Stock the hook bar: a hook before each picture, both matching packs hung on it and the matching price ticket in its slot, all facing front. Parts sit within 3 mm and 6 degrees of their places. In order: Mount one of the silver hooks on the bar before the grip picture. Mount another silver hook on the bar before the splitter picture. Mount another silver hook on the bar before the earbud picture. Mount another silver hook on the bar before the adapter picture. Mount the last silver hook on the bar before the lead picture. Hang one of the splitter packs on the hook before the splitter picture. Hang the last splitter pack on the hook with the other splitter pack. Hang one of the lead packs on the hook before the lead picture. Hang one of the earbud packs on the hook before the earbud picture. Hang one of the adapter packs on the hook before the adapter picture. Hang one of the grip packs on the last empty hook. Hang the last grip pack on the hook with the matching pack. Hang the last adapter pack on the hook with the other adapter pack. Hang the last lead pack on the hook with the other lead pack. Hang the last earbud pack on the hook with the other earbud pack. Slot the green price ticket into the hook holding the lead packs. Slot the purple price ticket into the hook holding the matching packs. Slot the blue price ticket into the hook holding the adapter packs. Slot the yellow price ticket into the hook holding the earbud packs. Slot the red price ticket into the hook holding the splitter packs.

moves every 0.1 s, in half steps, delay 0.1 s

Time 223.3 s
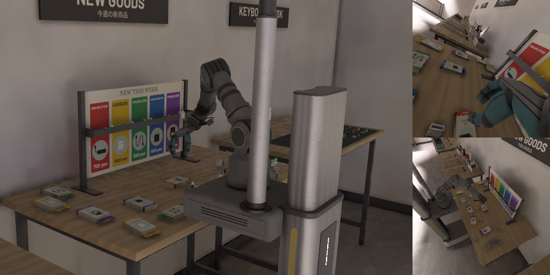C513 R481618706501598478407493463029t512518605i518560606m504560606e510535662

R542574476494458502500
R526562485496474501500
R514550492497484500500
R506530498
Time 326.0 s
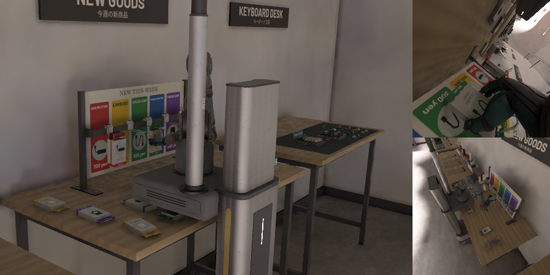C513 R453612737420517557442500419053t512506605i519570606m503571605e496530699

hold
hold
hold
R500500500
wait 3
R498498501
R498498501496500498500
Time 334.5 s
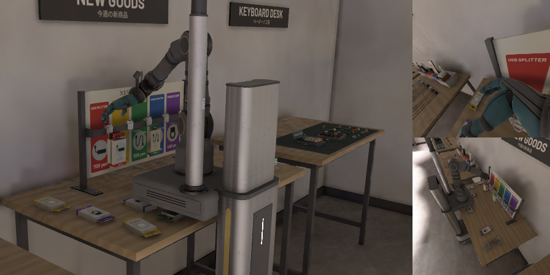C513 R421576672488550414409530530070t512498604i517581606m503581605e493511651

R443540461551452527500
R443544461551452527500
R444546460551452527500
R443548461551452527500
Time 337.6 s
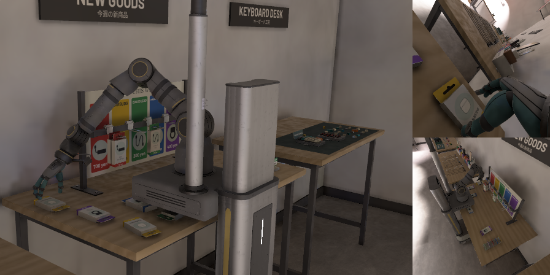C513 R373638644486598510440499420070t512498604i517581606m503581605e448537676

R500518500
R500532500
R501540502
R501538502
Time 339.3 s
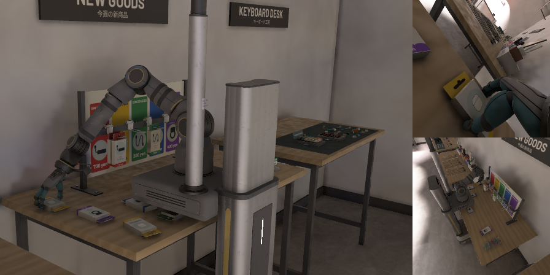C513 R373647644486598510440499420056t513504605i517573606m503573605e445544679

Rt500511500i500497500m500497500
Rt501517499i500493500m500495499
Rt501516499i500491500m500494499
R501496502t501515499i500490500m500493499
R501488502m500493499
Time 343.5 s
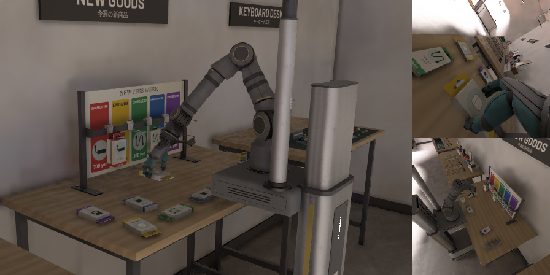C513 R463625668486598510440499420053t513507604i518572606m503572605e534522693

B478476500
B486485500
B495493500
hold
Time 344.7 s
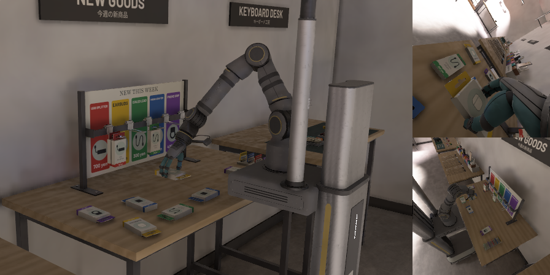C513 R474625671486598510440500420053t514507605i517572605m504572606e548522696

R484490525504484499500
R478486534509468498500
R478486534513456498500t499516499m500494499
R481486532518444494500
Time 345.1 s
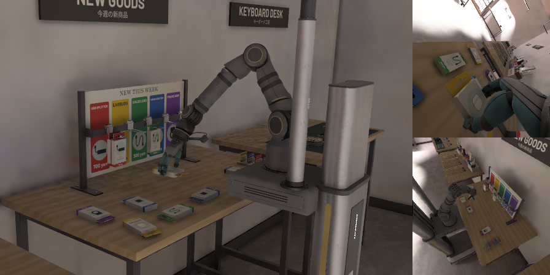C513 R472623674485598511449502414053t514507605i517572605m504572606e547522696

R483486531521436491500
R485488529524432489500
R485488527526430488500
R485488527528432487500
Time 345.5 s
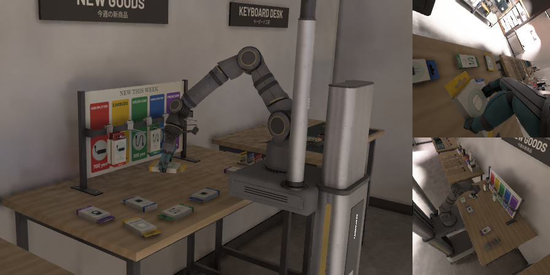C513 R469621680484597518484515402053t513507605i517572605m504572606e542525695

R487488525528434487500
R485488524529434485500
R485488524531436484500
R487488522535436483500
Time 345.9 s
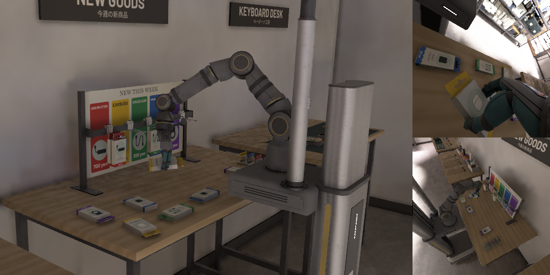C513 R466619684483595527525530408053t513507605i517572605m504572606e535529693

R487488522537438482500
R487488522538438481500
R487490522538440481500
R487490522541442481500
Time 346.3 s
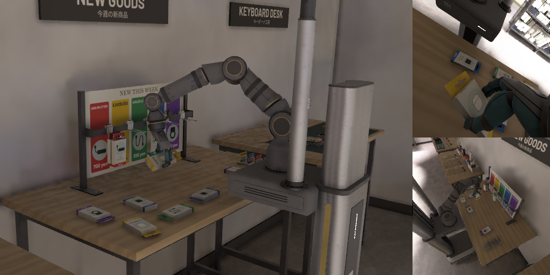C513 R464617688481590540559543432053t513507605i517572605m504572606e528534688

R489490521542442483500
R489490521545444483500
R489492521547444482500
R489492521548446484500
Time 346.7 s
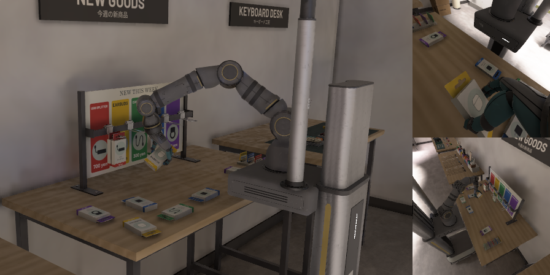C513 R461615692474580553581548467053t513507605i517572605m504572606e523537682

R487492520549446485500
R489492521550448487500
R490494520553448487500
R489494521554450489500
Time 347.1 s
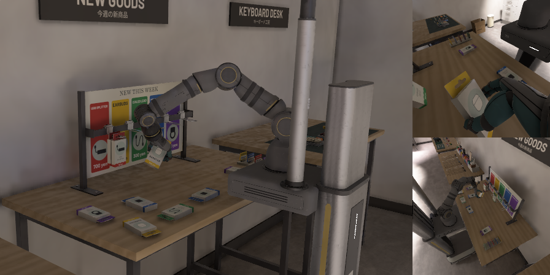C513 R459614696462566565590544508053t513507605i517572605m504572606e521538675

R489496521556450490500
R489496521555452493500
R489498521556452495500
R489498521556452498500
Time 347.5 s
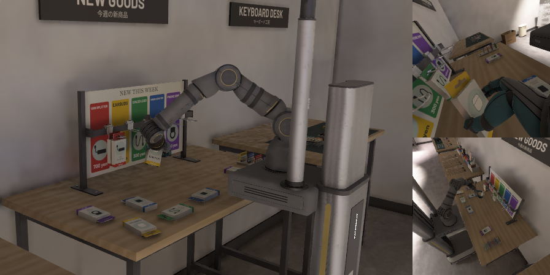C513 R456613700445547570584529546053t513507605i517572605m504572606e520539669

R485498524556454498500
R482498526553458500500
R481498527547464502500
R478498527535472503500
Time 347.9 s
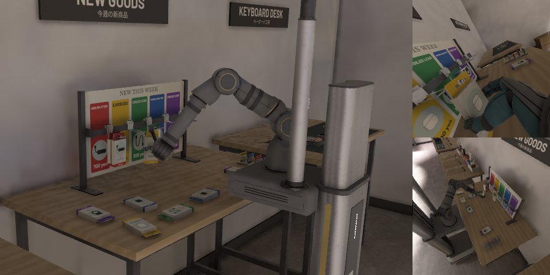C513 R453612703428526565568509573053t513507605i517572605m504572606e519541664

R477498525524480502500
R482498519
hold
hold
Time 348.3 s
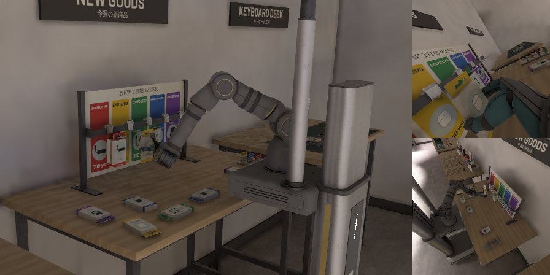C513 R449611707421516559560499580053t513507605i517572605m504572606e517544662

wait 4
R498500504498498497500
R493498508495498494500
R490498510495498494500
R488498511
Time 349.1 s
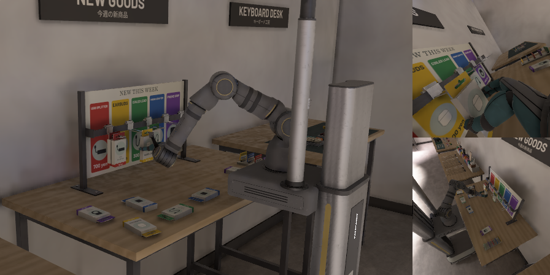C513 R448612707421518558559499581053t513507605i517572605m504572606e517544663

R488500511
R487502512499500498500
R484502515
R481502517
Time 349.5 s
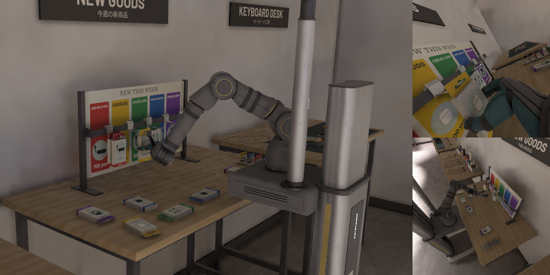C513 R446612709421520558559499581053t513507605i517572605m504572606e517544664

R474502522
R470500523
R467498525
R467498525
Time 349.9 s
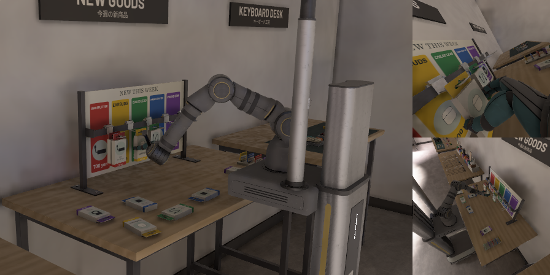C513 R441612712421521558559499581053t513507605i517572605m504572606e515547665

R473498523
R481498517
R488500511
hold
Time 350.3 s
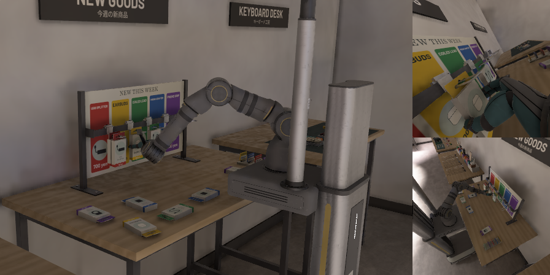C513 R436612716421521558559499581053t513507605i517572605m504572606e514550667

hold
hold
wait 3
R501500502t500508499i500495500m500497499
Rt501500500i500499500m500499500
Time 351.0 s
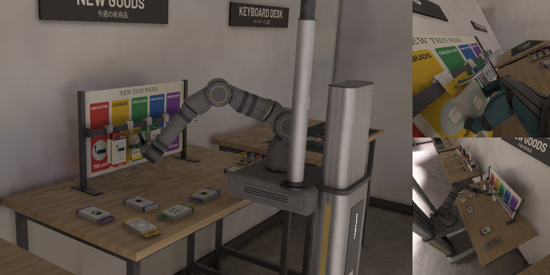C513 R436612716421521558559499581053t513507605i517572605m504572606e513551667

Rt500499500i500501500m500501500
Rt500499500i500502500m500502500
Rt500499500i500502500m500503500
Rt500498500i500503500m500503500
Rt500495500i500505500m500505500
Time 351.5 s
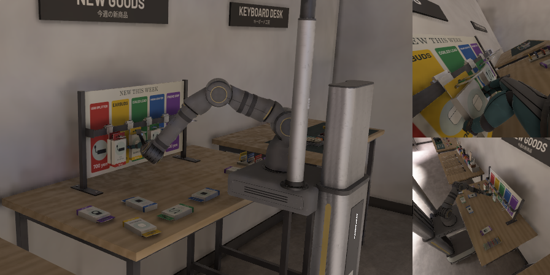C513 R436612716421521558559499581058t513504604i517574605m503574605e513551667

hold
hold
hold
hold
hold
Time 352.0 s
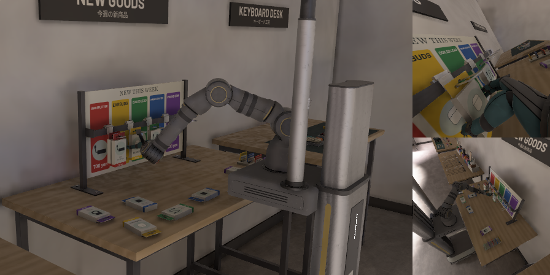C513 R436612716421521558559499581067t513500605i517579605m503579605e513551667

R514498492
R531498481
R555500466494506499500
R572502456489512498500t499499500i500502500m500502500
R581504451476526495500
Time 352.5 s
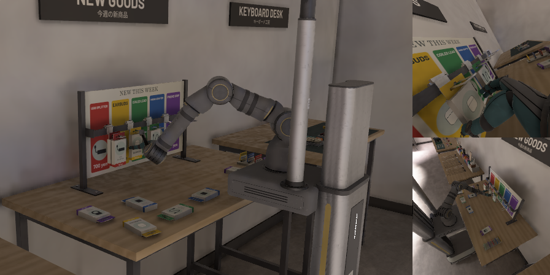C513 R440612713421521558559499581067t513499605i517579605m503579605e515548666

R585506450464538492500
R583508454456548491500
R583510457450552490500
R583512460450552490500
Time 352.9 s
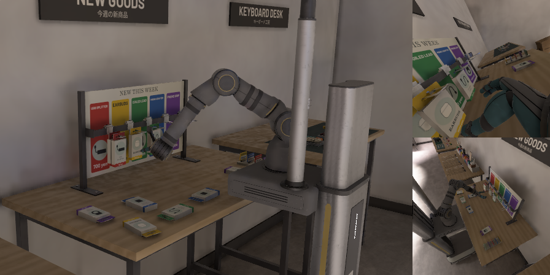C513 R454614705433534566573510568070t512498604i517581605m503581605e519541665

R583512460449552489500
R584514461449552489500
R584516461447552490500
R584520461448552492500
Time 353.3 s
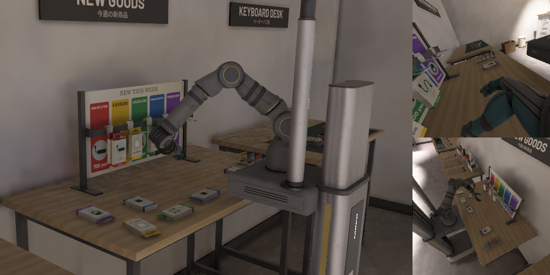C513 R469617698456557570590521539070t512498604i517581605m503581605e523535668

R584522461450552490500
R583524464450552490500
R582526465449554489500
R579528468447554490500
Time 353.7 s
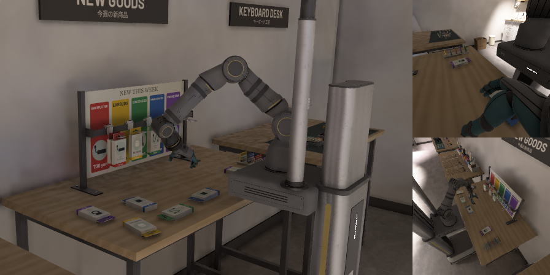C513 R484621691479577560597523505070t512498604i517581605m503581605e526531674

R573532470449552489500
R565534473450550490500
R557538476453548491500
R548542481460542493500
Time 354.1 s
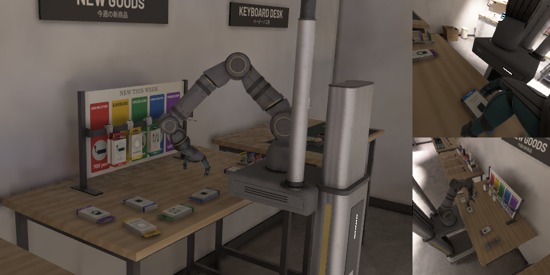C513 R495626685497591541595515474070t512498604i517581605m503581605e530529681

R539546485466536495500
R527546489478524497500
R518544494486514498500
R509530498
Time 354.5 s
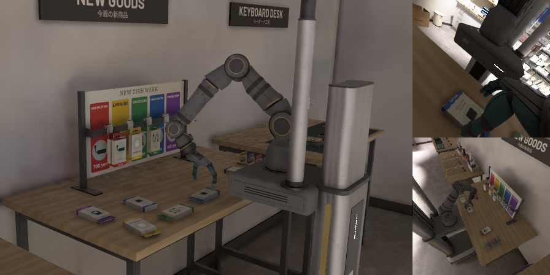C513 R504634681508598517586502448070t512498604i517581605m503581605e530532689

R503514500497502500500
hold
hold
hold
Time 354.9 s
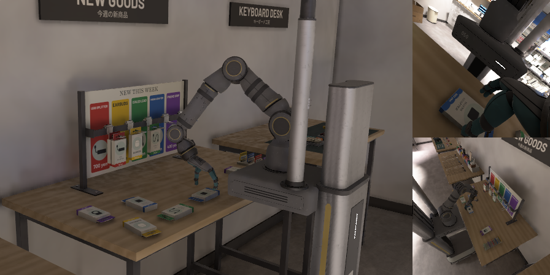C513 R505638680509599514584500446070t512498604i517581605m503581605e528534690

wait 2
R501508502
R500520500
R500534500
R500542500
R501540502
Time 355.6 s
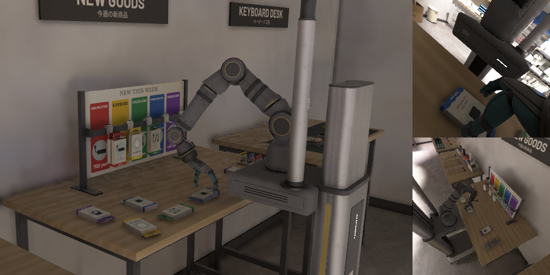C513 R505641680509599514584500446070t512498604i517581605m503581605e527535691

R500532503
R500518503
hold
R500502500
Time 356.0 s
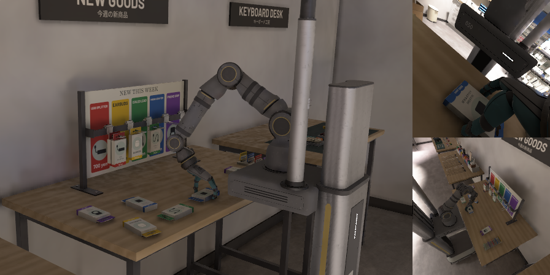C513 R505647680509599514584500446070t512498604i517581605m503581605e524539692

Rt500503500i500497500m500498500
Rt500505500i500495500m500495500
Ri500495500
R501500502t500505500i500495500m500495500
Rt500505500i500495500m500495500
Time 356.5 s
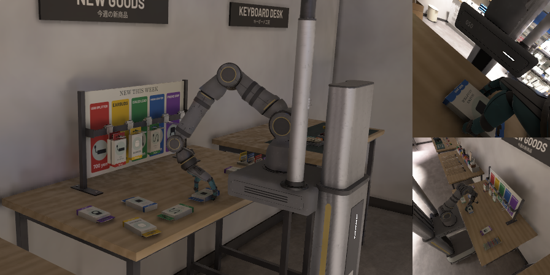C513 R505647680509599514584500446062t513502605i517576605m503577605e524540692

Ri500495500m500495500
Rt500499500i501500500m500495500
Rt500499500m500495500
Rt500503500i500498500m500499500
Rt501511500i500494500m500499500
Rt501516499i499490499m500497499
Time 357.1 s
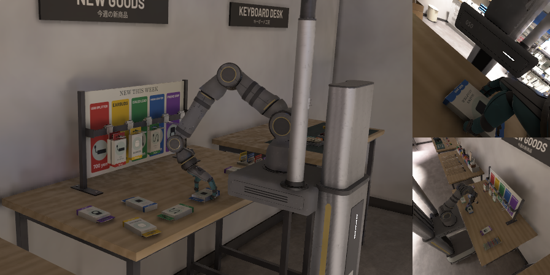C513 R505647680509599514584500446056t513504604i518573605m504572605e524540692

Rt501517499i500490500m500496499
R501498502i500489499m500494499
R501488502
R501478502
R500460500t500516499
R501448502
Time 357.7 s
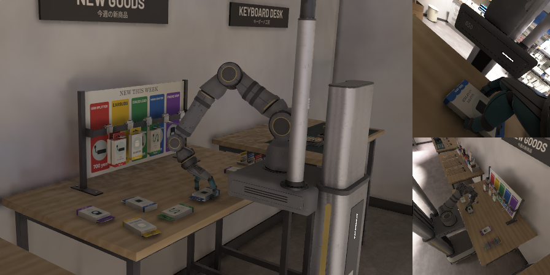C513 R505646680509599514584500446053t513507605i518571605m504572605e525539692

R500446503
R501454502
R500472500
hold
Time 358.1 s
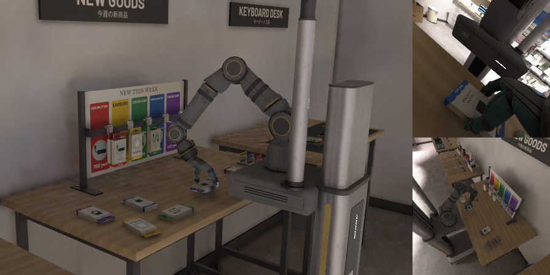C513 R505638680509599514584500446053t512506605i518571605m504572605e529533691

hold
hold
R499480506501502502500
R497464512505506506500
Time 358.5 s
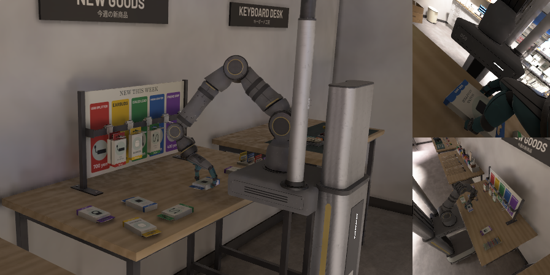C513 R505636680509599514584500446053t512506605i518571605m504572605e529533690

R491464527515514516500t502516499
R486478541526522528500
R480496553535530539500
R476506558538534547500
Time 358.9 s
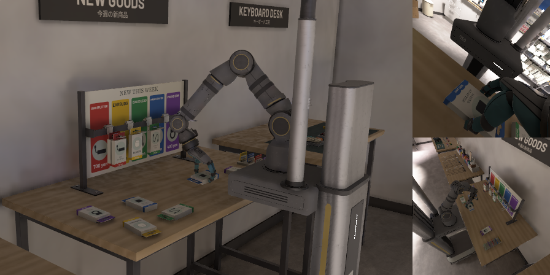C513 R503631685501597524579514440053t513506605i518571605m504572605e534528689

R474512565536536551500
R472512569536536553500
R473510573532536556500
R473506576530536560500
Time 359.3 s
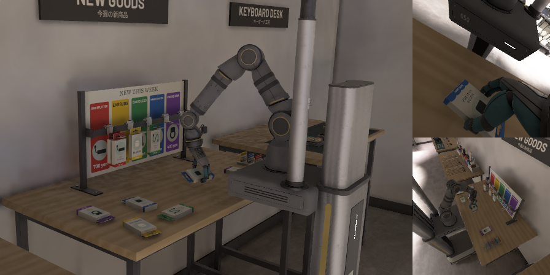C513 R498633697481587546556548432053t513506605i518571605m504572605e541522686

R473504581526536561500
R474500585523534563500
R474494588517532565500
R474488588514530568500
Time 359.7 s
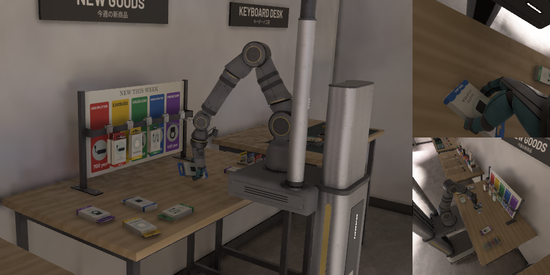C513 R493633711465568564519572434053t513506605i518571605m504572605e546519684

R477484588508528570500
R478480590505524572500
R482474589497520572500
R484468585493514573500
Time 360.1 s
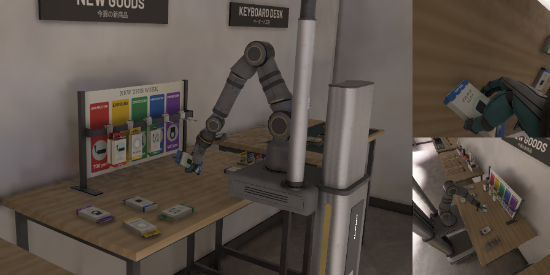C513 R488630726452548574478575437053t513506605i518571605m504572605e549519687

R485464577485510572500
R489460568479504571500
R492458559472498572500
R498456550466494568500
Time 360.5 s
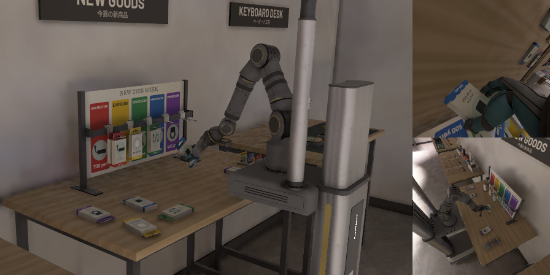C513 R486623739440532573447553434053t513506605i518571605m504572605e555522700

R499456541463490563500
R498456534462486556500
R493462530465484547500
R486470531471486535500
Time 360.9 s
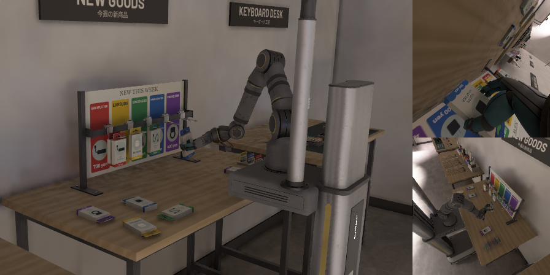C513 R485615745426522564438517423053t513506605i518571605m504572605e562527711

R477480530480490523500
R473486528488494511500
R479492519
hold
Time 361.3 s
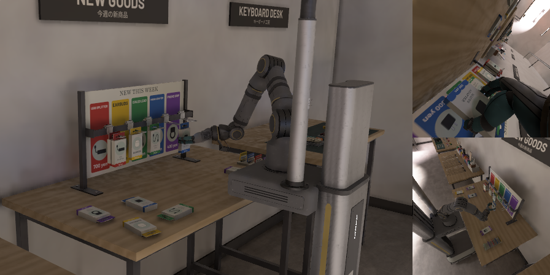C513 R482612749420519557442500419053t513506605i518571605m504572605e563533717

hold
R500500500501500502500
hold
hold
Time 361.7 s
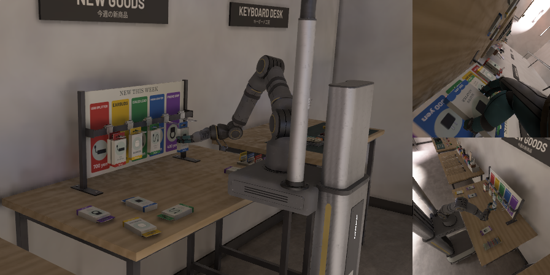C513 R480612750420519557442499418053t513506605i518571605m504572605e562533718

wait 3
R498500501
Rt500516499i499490500m500495500
hold
R500500500
hold
hold
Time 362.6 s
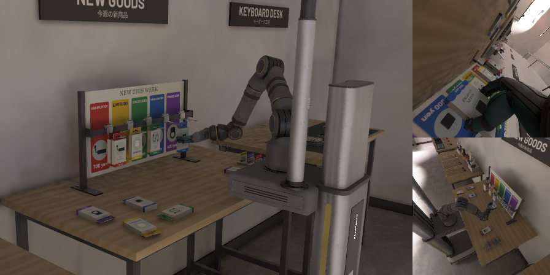C513 R480612750420518557442499418053t513507605i518571605m503572605e562534718

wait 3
R495498504
R490498507502500499500
R486498508
R486498508
R487500510
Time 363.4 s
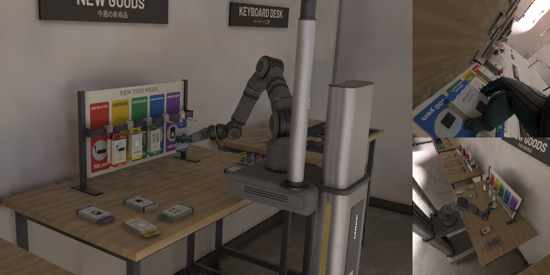C513 R479612751420518557442500418053t513507605i518571605m503572605e562534718

R486502511
R482502513
R478502514
R472502519
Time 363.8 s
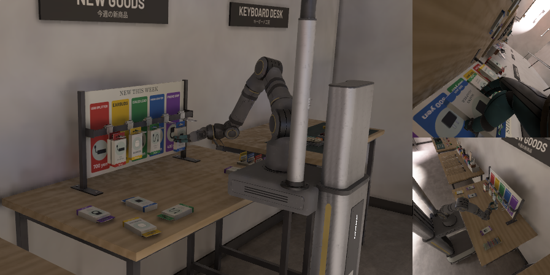C513 R477612753420518557442500418053t512507605i518571605m503572605e561535719

R469500521
R467498525
R468498524
R473498521
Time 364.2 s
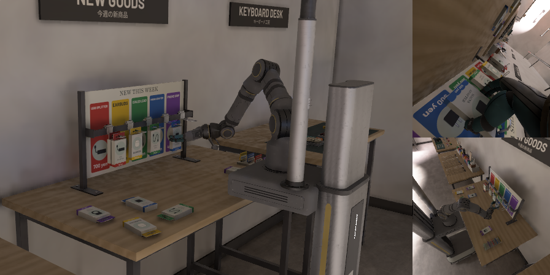C513 R472612756420518557442500418053t512507605i518571605m503572605e558538720

R479500516
R487502510
hold
hold
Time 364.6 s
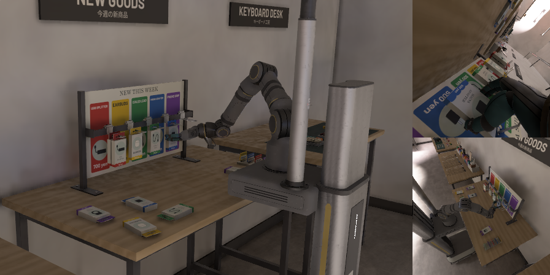C513 R468612759420518557442500418053t512507605i518571605m503572605e556540721

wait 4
Rt501508500i500495500m500497500
Rt501500500i500499500m500499500
Rt500499500i500501500m500501500
Rt500499500i500502500m500502500
Rt500499500i500502500m500503500
R500500500t500498500i500503500m500503500
